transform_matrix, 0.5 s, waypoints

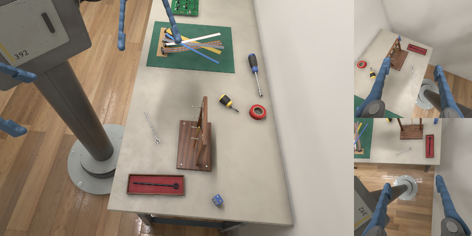R 317 -111 324, 21 38 -90, 82 -57 -5, 124. L 386 194 364, 57 -33 -75, -54 -84 -4, 123. Camera 740 -66 736, -35 38 -86, 68 73 4
right matrix: 0.533 0.819 0.210 0.317 0.727 -0.571 0.382 -0.111 0.433 -0.051 -0.900 0.324; gripper: 0.124
left matrix: 0.620 -0.543 0.567 0.386 -0.429 -0.839 -0.334 0.194 0.657 -0.036 -0.753 0.364; gripper: 0.123

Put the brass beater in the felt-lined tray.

right matrix: 0.533 0.819 0.210 0.317 0.727 -0.571 0.382 -0.112 0.433 -0.051 -0.900 0.324
left matrix: 0.765 -0.209 0.609 0.430 -0.195 -0.977 -0.090 0.169 0.614 -0.050 -0.788 0.311; gripper: 0.089
